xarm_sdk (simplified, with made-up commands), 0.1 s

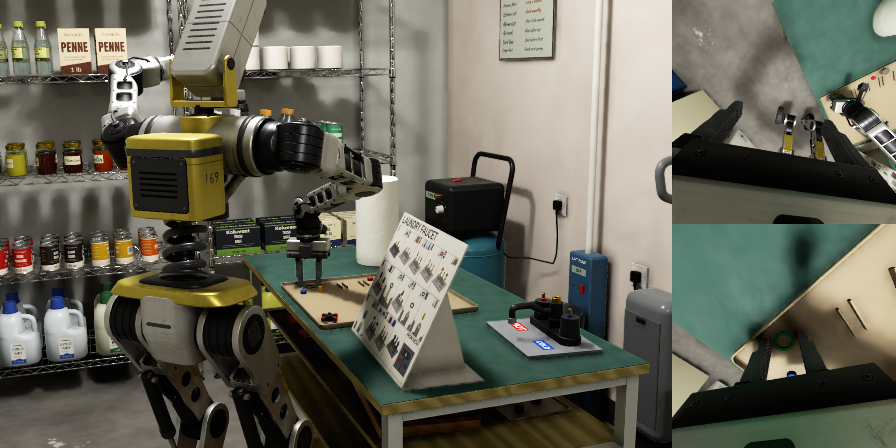R 474 -8 16, 0 0 -100, 26 -97 0, 38. L 511 264 410, 0 0 -100, 2 -100 0, 110. Base. Camera -1357 -988 581, 88 43 -19, 44 -90 -2
right.set_servo_cartesian([474.2, -8.2, 16.2, -179.9, 0.0, 15.1])
right.set_gripper_position(295)
left.set_servo_cartesian([511.0, 263.8, 409.7, 180.0, -0.1, 1.4])
left.set_gripper_position(850)
base.move(0.0, 0.0, 0.0)

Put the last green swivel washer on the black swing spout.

right.set_servo_cartesian([474.2, -8.3, 15.5, -179.8, 0.0, 15.1])
right.set_gripper_position(7)
left.set_servo_cartesian([511.1, 263.9, 409.4, 180.0, 0.0, 1.4])
base.move(0.1, 0.0, 0.0)
